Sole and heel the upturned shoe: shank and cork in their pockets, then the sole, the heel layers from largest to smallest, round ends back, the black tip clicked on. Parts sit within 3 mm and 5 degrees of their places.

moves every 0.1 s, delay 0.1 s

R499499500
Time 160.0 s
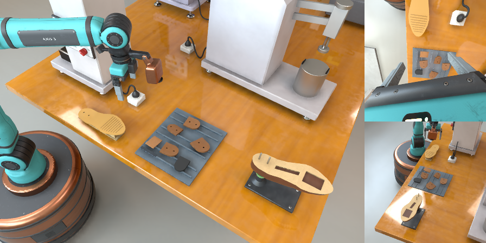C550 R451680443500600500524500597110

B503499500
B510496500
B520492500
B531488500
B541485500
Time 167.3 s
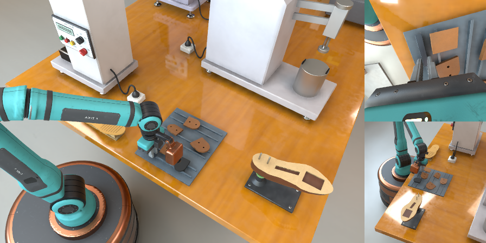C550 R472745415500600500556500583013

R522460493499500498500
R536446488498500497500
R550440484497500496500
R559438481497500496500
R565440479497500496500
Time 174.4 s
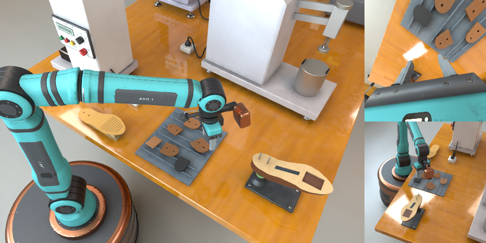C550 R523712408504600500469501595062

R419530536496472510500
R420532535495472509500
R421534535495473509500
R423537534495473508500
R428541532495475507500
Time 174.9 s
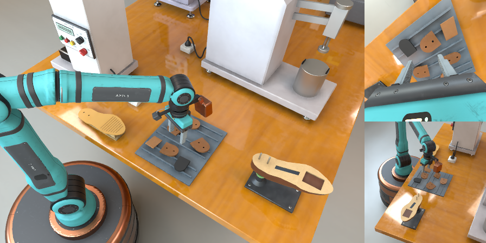C550 R496722420495600494440502580062

R435543529495477506500
R450540522496483504500
R466533514497489503500
R481522507
R491512504500497501500
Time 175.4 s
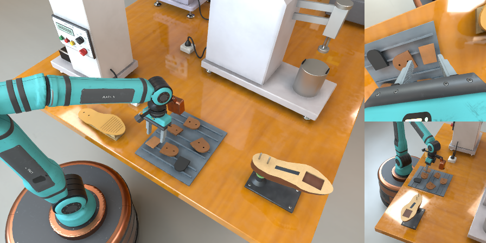C550 R473738430491598485420501560062

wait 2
R499499500500500500500
hold
R499500499
R498505499
R497510498
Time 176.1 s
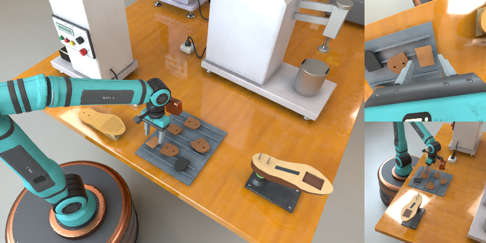C550 R472740431490598485419501558062

R497513498
R498513498
R498510498
R499507498
hold
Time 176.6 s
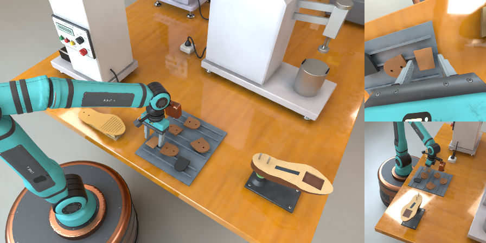C550 R471744430490598485419501558062

hold
R499500500
hold
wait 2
R499499500500500500460
R499499500500500500460
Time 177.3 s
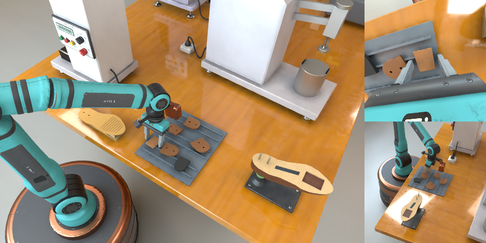C550 R471746430490598485419501558062

R499499500500500500460
R499499500500500500490
R500497499500500500490
R505484497500498500490
R512469493501496500500
R527455486501491499500
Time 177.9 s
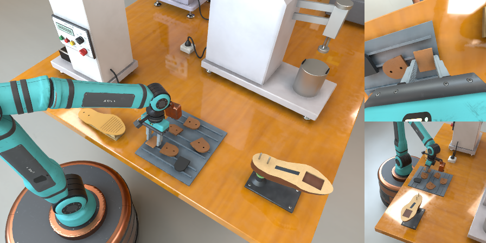C550 R472745430490598485419501558043

R541448479501486499500
R555449473501481499500
R563453470502478499500
R568457467502477499500
R571461466502476498500
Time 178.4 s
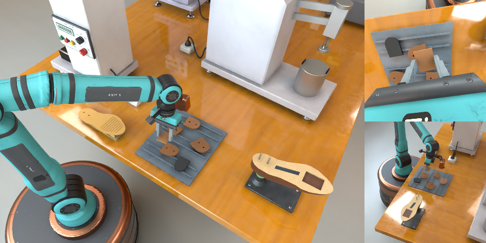C550 R486728423493599485410500543043

R573465464502475498500
R574468464502475499500
R575470464502475499500
R575472464502475499500
R575474463502474499500
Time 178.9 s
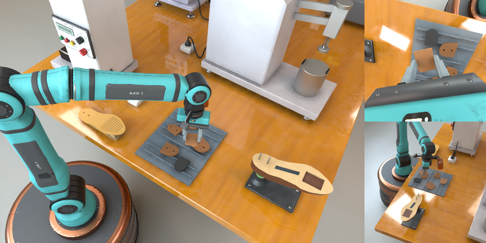C550 R513715410498599488401500513043

R575475463502474499500
R576477463502474500500
R577478463502474500500
R577480463502474500500
R576482463502474501500
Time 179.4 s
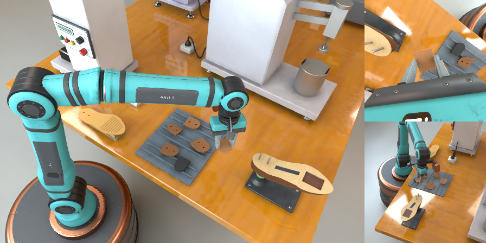C550 R542706397502600492402500480043

R576484463502474501500
R577485462503475501500
R577487462503474501500
R577489462502474501500
R577492463502474501500
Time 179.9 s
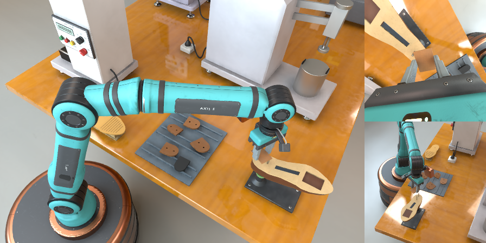C550 R570700383502600496414500449043

R577496464502474501500
R575502464502475502500
R570509467501477502500
R554515474501482501500
R536517483500488500500
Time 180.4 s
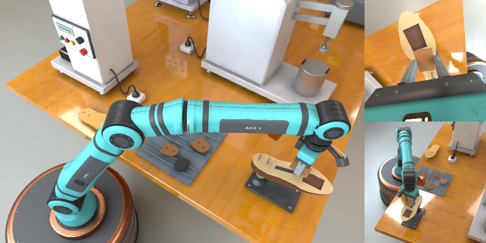C550 R599699370501600500436500423043

R518513491500493500500
hold
hold
hold
hold
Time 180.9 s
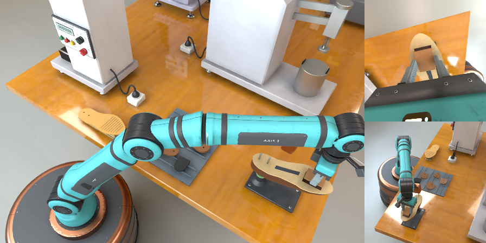C550 R608704365500600500445500417043

R499499500
hold
R498502500500500499500
R498505500
R498508500
R499508499499500499500
R499508499
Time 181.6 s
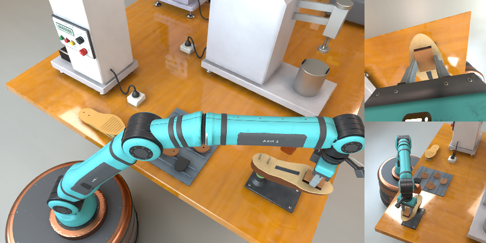C550 R608705365501600500445500417043

R499506499
hold
hold
R499500500
hold
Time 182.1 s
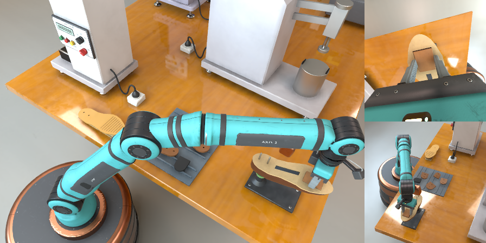C550 R608708365501600499445500417043

hold
R499497500
R499495500
hold
R499497500
R499500500
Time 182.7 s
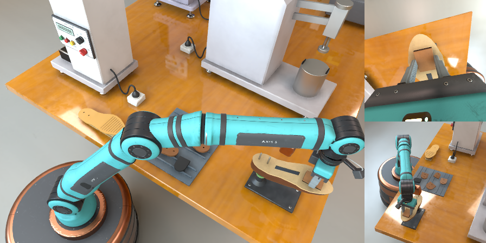C550 R608707365501600499445500417043

R499502500
R499502500
hold
hold
hold
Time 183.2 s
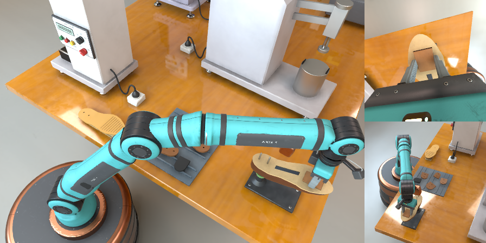C550 R608708365501600499445500417043

hold
R499498499500500500513
hold
hold
R499499500
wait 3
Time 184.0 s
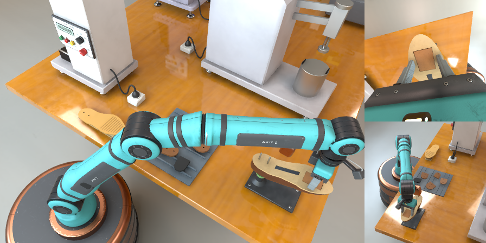C550 R608708365501600499445500417056

R491485503501500500538
R480473508
R461464517
R444465525
R431472532
R423480535
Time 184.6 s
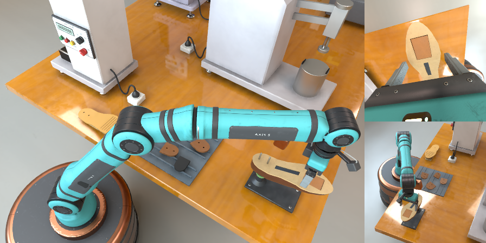C550 R600700369501600500445500417094

R420487536
R419492536
R419495537
R418498537
R418500537
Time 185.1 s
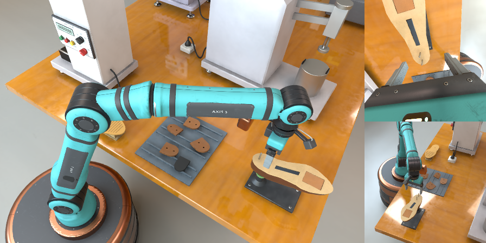C550 R575695381501600499445500417094

R418502537
R418503536
R419505536
R419506536
R419507537
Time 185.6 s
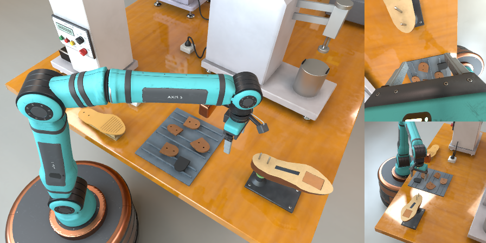C550 R542696397501600499445500417094

R419508537
R419509537
R419510536
R419511536
R419511536
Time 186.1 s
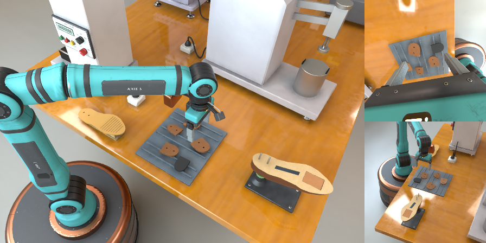C550 R513700411501600499445500417094

R419512537
R420513537
R420514537
R420515536
R420516536
